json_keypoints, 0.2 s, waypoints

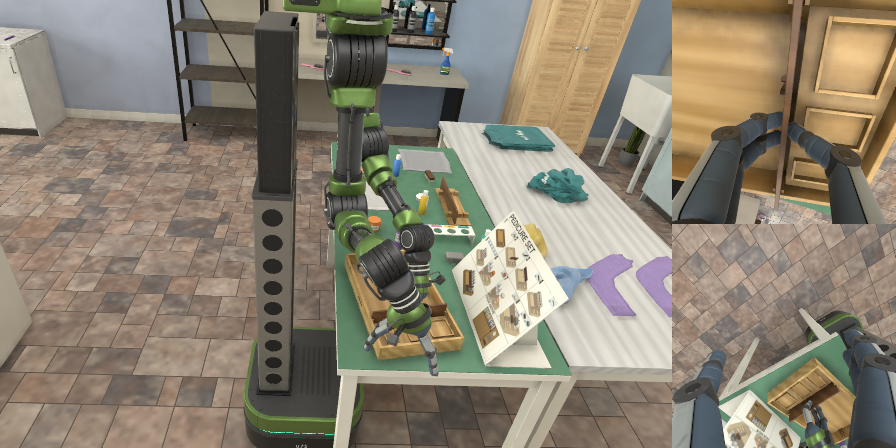R 208 -621 1075, 0 0 -100, -88 47 0, 126, tips 0 -75 146, 12 74 147, -12 74 147. L 305 -280 885, -2 10 -99, 20 -97 -10, 0, tips 0 10 144, 12 -7 145, -12 -7 145. Base. Camera 10 -1308 1866, 4 83 -56, 100 -1 7
{"right": {"points": [207.9, -621.1, 1195.4, 272.5, -655.0, 1075.3, 143.4, -586.7, 1075.4], "thumb": [0.0, -74.9, 145.6], "index": [11.5, 73.6, 146.7], "middle": [-11.5, 73.6, 146.7]}, "left": {"points": [306.7, -292.3, 1003.9, 306.8, -289.6, 883.5, 302.9, -270.1, 885.6], "thumb": [0.0, 9.7, 144.5], "index": [11.5, -7.1, 145.4], "middle": [-11.5, -7.0, 145.5]}, "base": [0.0, 0.0, 0.000]}

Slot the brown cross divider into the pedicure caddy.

{"right": {"points": [207.7, -620.8, 1195.4, 272.4, -654.7, 1075.4, 143.2, -586.5, 1075.5]}, "left": {"points": [306.6, -292.5, 1000.0, 306.8, -289.7, 879.6, 302.8, -269.9, 881.8], "thumb": [0.0, -11.9, 133.9], "index": [11.5, 15.4, 131.8], "middle": [-11.5, 16.4, 131.9]}, "base": [0.1, 0.0, 0.000]}
